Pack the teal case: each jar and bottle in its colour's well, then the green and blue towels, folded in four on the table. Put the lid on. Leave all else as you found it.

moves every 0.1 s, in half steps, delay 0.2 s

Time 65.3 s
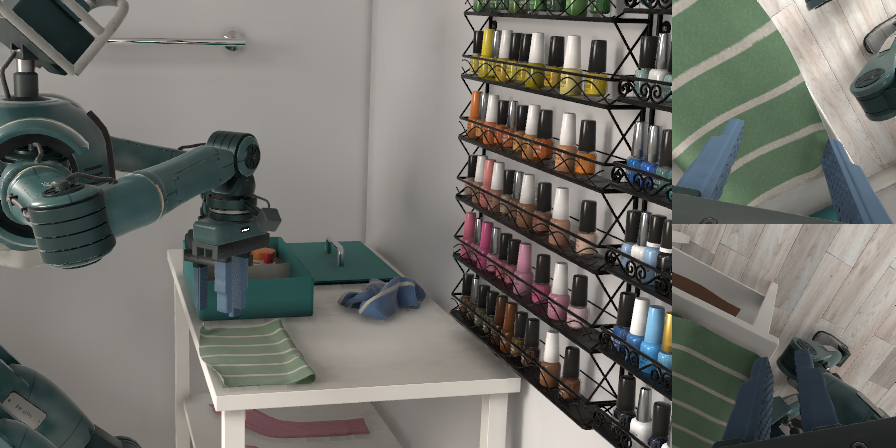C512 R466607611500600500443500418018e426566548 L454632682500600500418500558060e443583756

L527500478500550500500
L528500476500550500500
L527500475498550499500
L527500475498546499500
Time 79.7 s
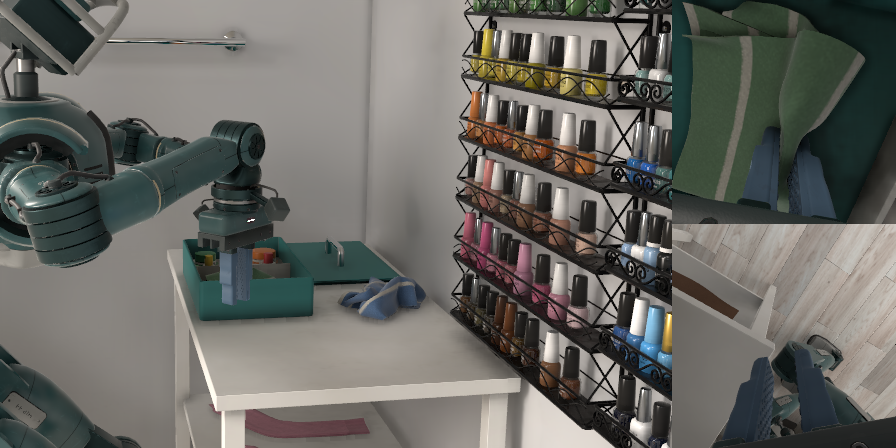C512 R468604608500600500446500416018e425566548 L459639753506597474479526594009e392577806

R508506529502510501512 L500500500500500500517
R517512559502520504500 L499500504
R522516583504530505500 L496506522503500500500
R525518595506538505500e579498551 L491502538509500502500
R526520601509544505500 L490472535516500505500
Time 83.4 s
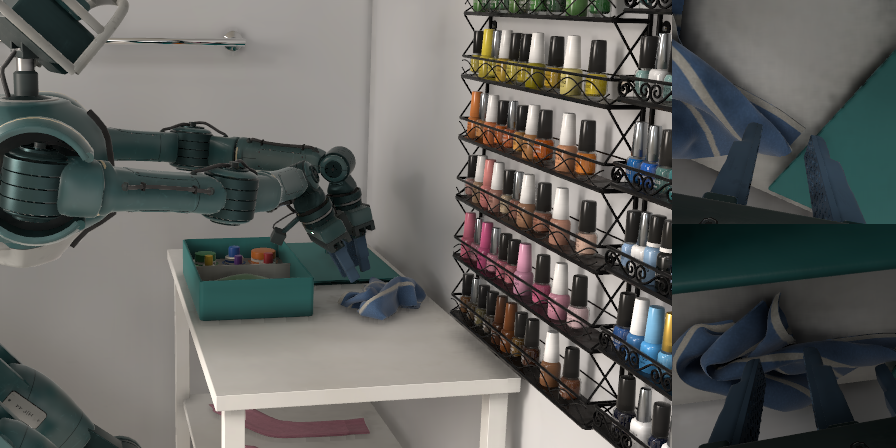C512 R510631744546587518464500593030e460578663 L515636774523597509449504586034e429577783

R497530498 L518518503
R498524499 L528506504
R500514500 L529504505
L524508506
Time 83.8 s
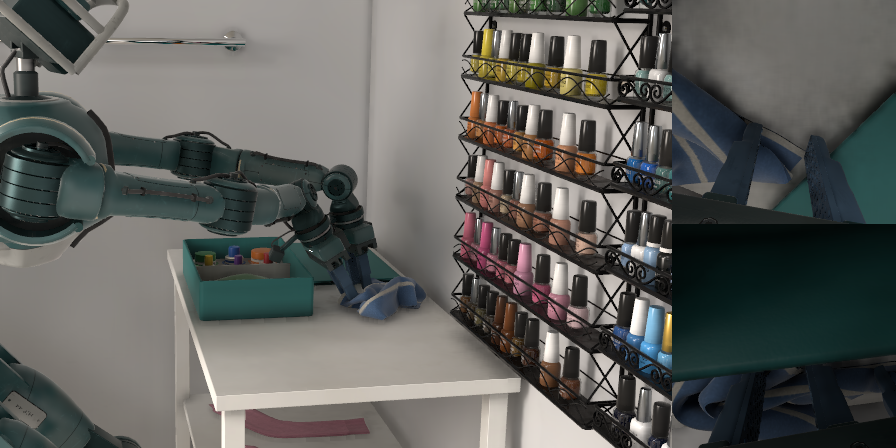C512 R510639743546587518465500594030e459582663 L517644774522597509449504586034e431580779

L513506503
L504502501
hold
hold
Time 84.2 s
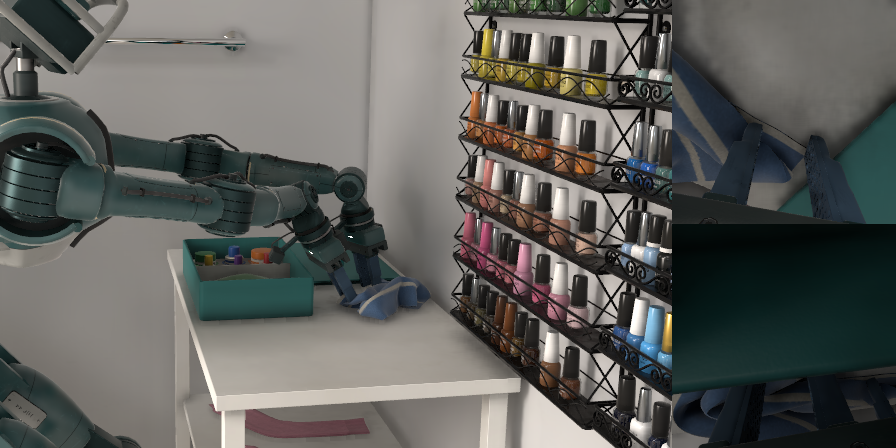C512 R509640743545587518464500593030e458582664 L522644775522597509449504586034e435581773

hold
L502506501
L502508501
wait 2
R502510497501500496494 L502510497500500500494
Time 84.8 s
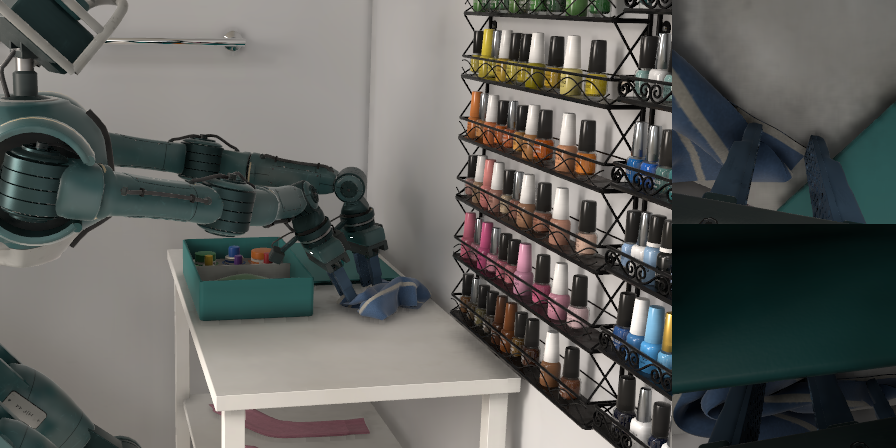C512 R509640743545588518464500593030e458582664 L522645775522597509449504586034e435581773

R504510495501500496488 L504510495500500500487
R505510494 L506510492
R506510492501500496494 L504510495500500500492
R507510491 L504510495
R509510489500500497496 L502510497502500501495
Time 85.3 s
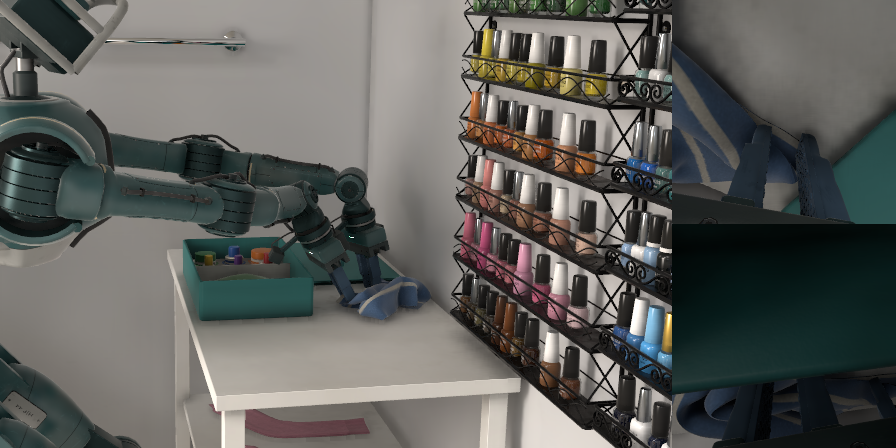C512 R509640743545587517465499594018e459582663 L522645774523597509449504586021e436581772

R509512489500498497500 L504510495
R510510490501498496500 L502512497500500503495
R510510490 L503512492
R510510490 L502512494500500500500
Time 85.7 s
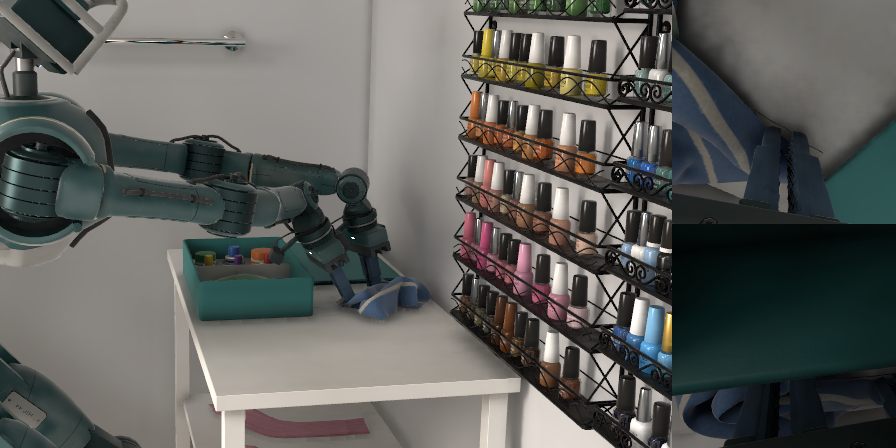C512 R509640742545588517465500594009e459582662 L523644773523597509449504586008e436581771

R509510492501498496495 L502510497
R508508493 L501510498
hold
hold
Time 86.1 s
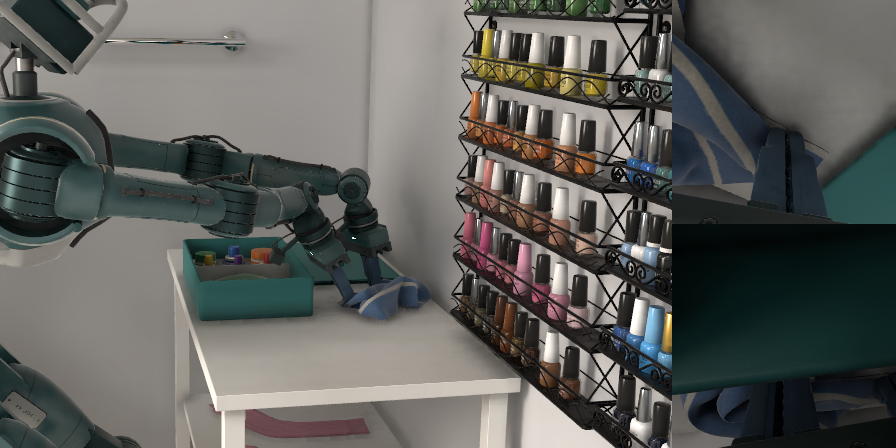C512 R510639741546587517465500594002e460582661 L524644772523597509449504586002e437581771

R506488482497494508500 L497482488496496505500
R509464466492488519500 L495454474494492508500
R503436454491482528500 L492424461491488508500
R497424445487478533500 L486410456490484510500e510452497
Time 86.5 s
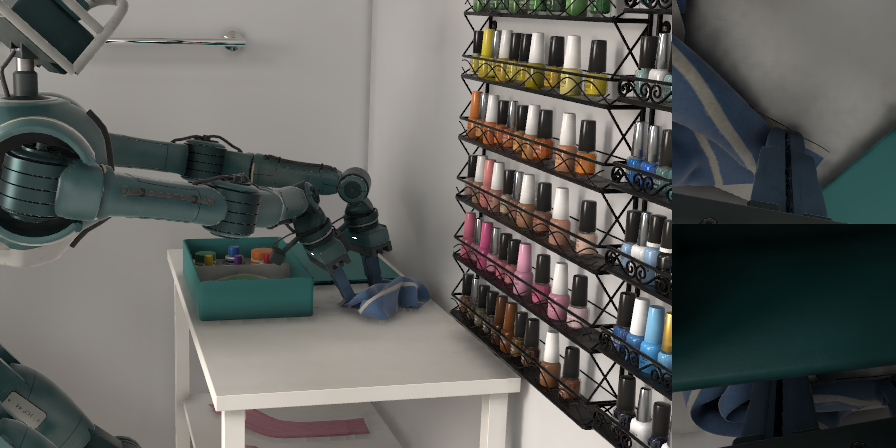C512 R510639740545588517465500594002e461582659 L524644772522597509449504586002e437580770

R498420438487476530500 L484410452490478513500e507448491
R496420434488472526500 L483412447491476511500
R494422427487468520500 L480416441493474509500
R492424425486466515500 L477422442495470509500
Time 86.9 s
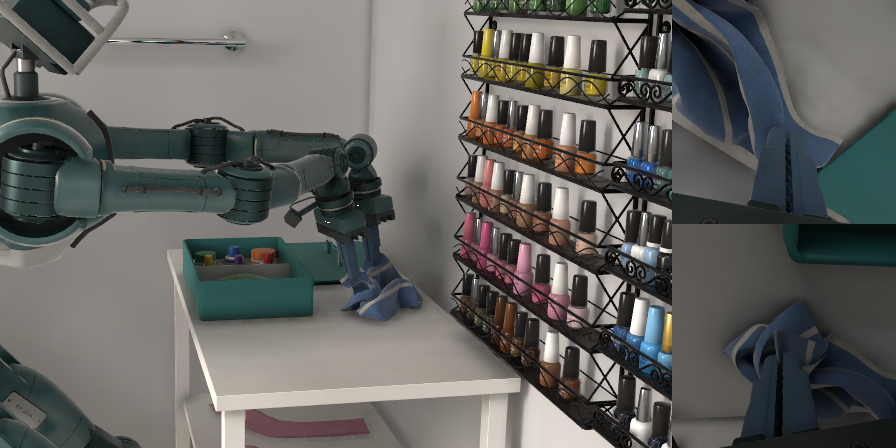C512 R510623728521597514450498587002e467574652 L521625762514599504438506578002e439571769

R492426425488464509500 L477428442497468508500
R492428423489464507500 L478428440495468506500
R491428420489464507500 L477428439497468508500
R490430421488462506500 L474430439497468508500
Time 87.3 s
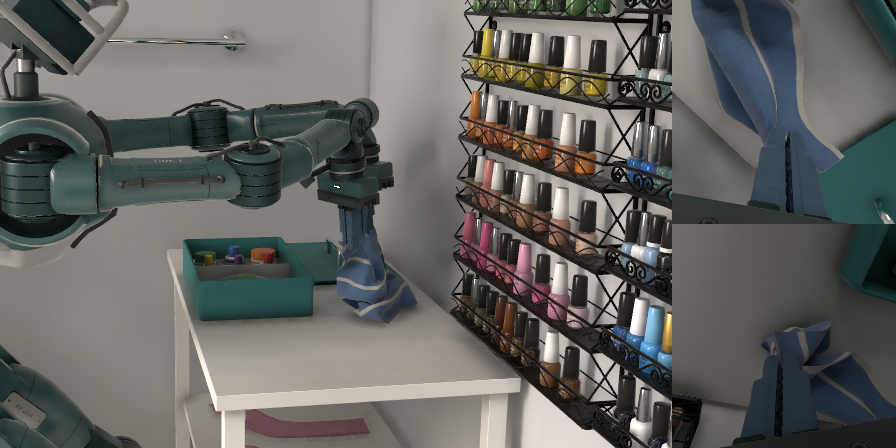C512 R509607712508599509430499571002e471565640 L516608749507600502422504562002e440563767

R484430419489460504500e503456441 L467432439495466506500e505464484
R476434420492460504500e497442432 L460436441498466506500e495466494
R470438421495460504500e490434424 L450440441499466504500e493462499
R464440419495460504500e482430418 L443442440498464503500e484450508
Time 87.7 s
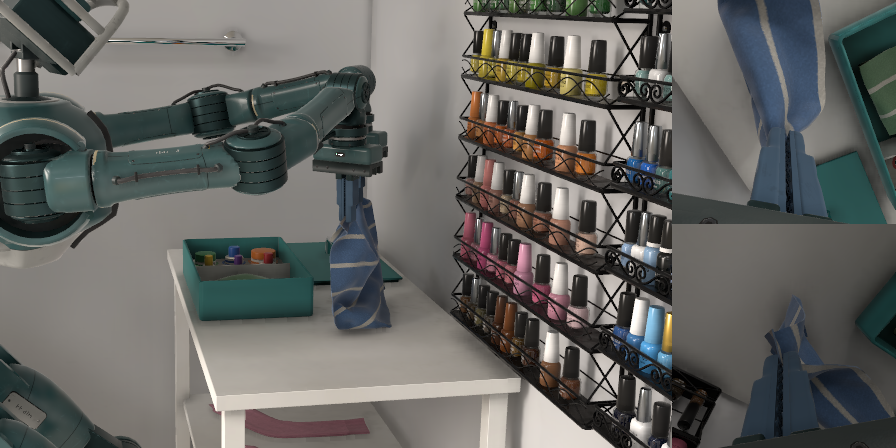C512 R506591694502600503412501548002e473557628 L510592735502600500409502540002e441556763

R457446419496460502500e474434416 L436446445499464502500e480446512
R451450419499460502500e469444416 L430450446499464502500e476444512
R448452420499460502500e464452416 L428454446499464502500e475446509
R446454423499460502500e463466423 L425456447499466502500e472444504
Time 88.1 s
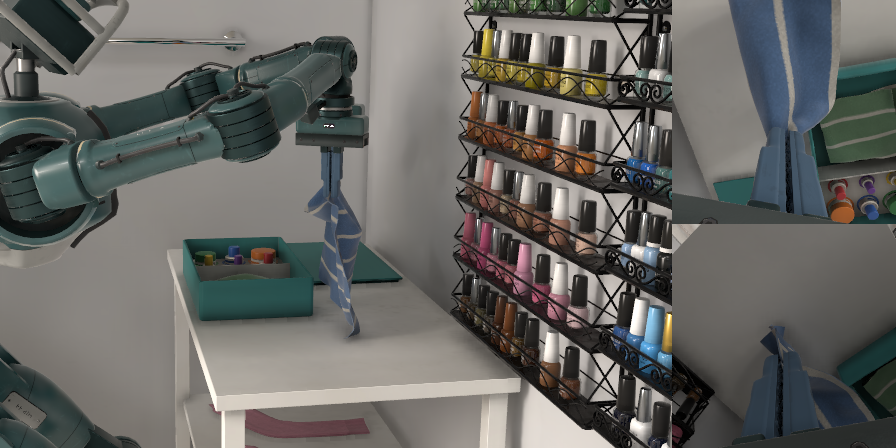C512 R498578677501600500402501520002e469543610 L498579723501600500401501515002e438546764

R442460425499464502500e459470425 L420462450499468502500e472450504
R437466428499470502500e458480427 L414466454499472502500e474462508
R429474435499478502500e461494432 L408476459499480502500e477472513
R424484441500486503500e463504436 L404486464499488502500e477478517
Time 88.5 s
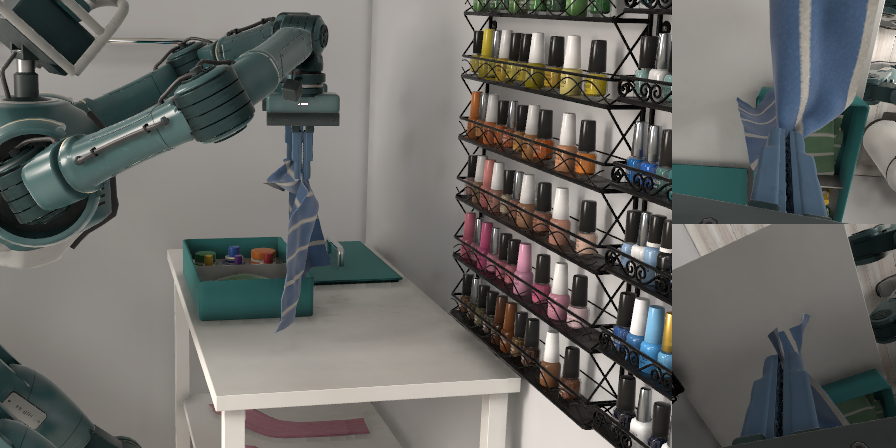C512 R486568660501600500400501490002e460534592 L481569711501600500401501489002e432534765

R422492447500492503500e464506442 L399494470499494502500e475482519
R418498452 L398498474e477484517
R417502453 L399502477e478484516
R419502455 L402504477e479482511
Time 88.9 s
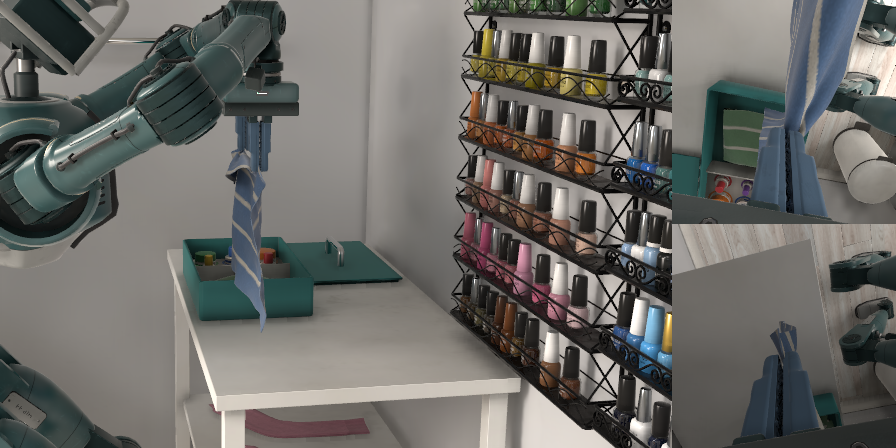C512 R470565646500600501402501478002e452534577 L460566703501600500402501479002e427528769

R433502463 L416502481
R449502471 L437502487
R472500484 L466500494
L490500500
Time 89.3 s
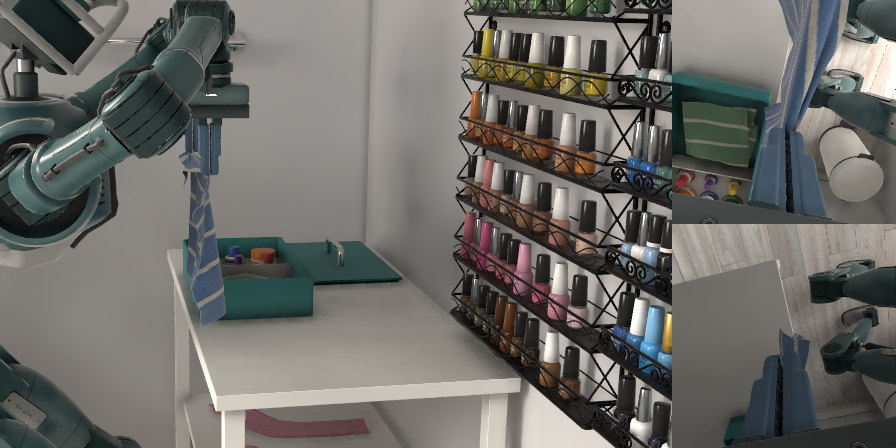C512 R455565638500600501403501478002e444537567 L441566699501600500402501479002e422524771

hold
hold
hold
hold
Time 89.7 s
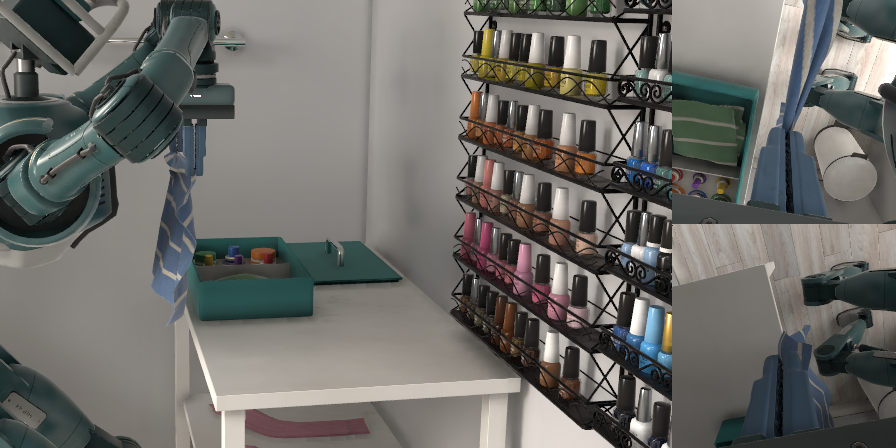C512 R449565636500600501403500478002e442537565 L435566697500600499402500479002e422523771

hold
hold
hold
hold
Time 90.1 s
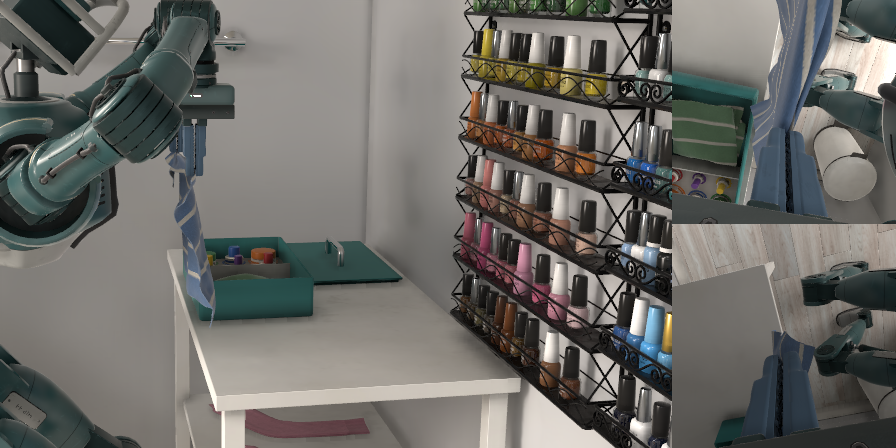C512 R449565636500600501403500478002e442537565 L435566697500600499402500479002e422524771

hold
hold
hold
hold
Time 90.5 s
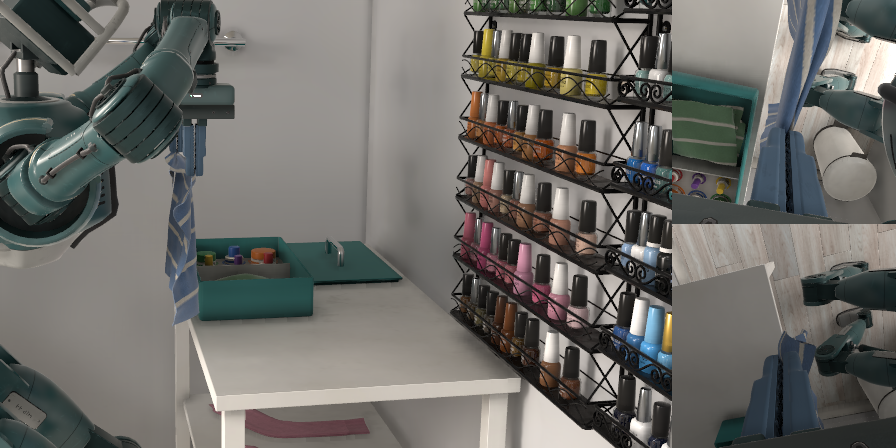C512 R449565636500600501403500478002e442537565 L435566697500600499402500479002e422524771

hold
hold
hold
hold
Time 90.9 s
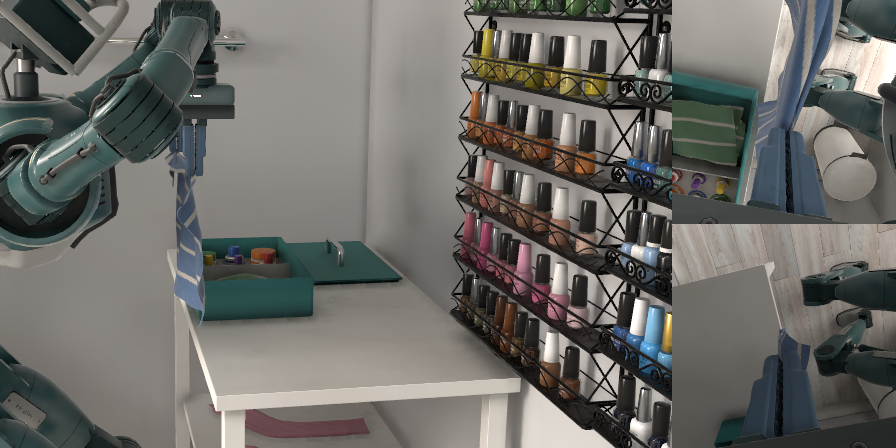C512 R449565636500600501403500478002e442537565 L435566697500600499402500479002e422524771

hold
hold
hold
hold
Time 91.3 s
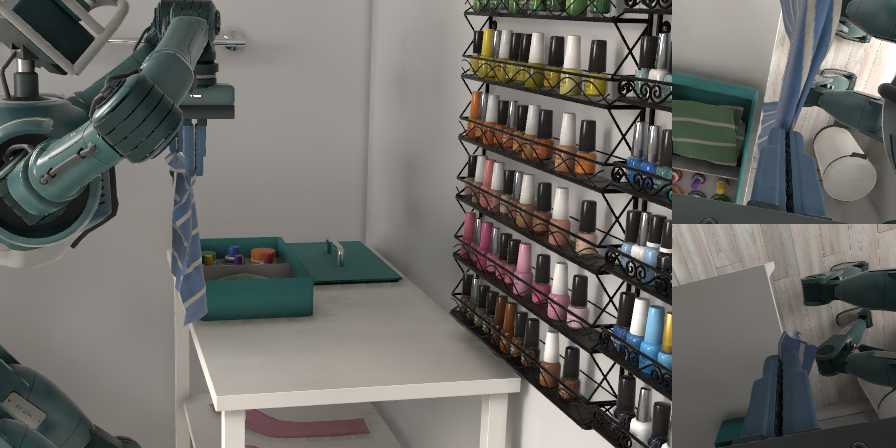C512 R449565636500600501403500478002e442537565 L435566697500600499402500479002e422524771

hold
hold
hold
hold
